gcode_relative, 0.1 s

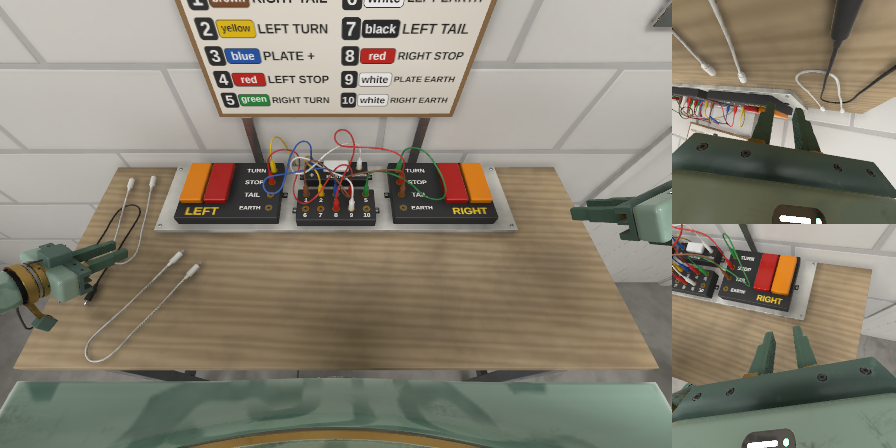R 387 -404 211, 56 25 -79, 42 -91 1, 26. L 390 447 62, 72 -40 -56, 49 87 1, 26. Base. Head 0 57. Camera 107 0 605, 54 0 -84, 0 -100 0

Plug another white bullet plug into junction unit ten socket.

T2 G91 G1 X0.1 Y-4.6 Z2.4 A0.0 B0.0 C-0.3 S26.0
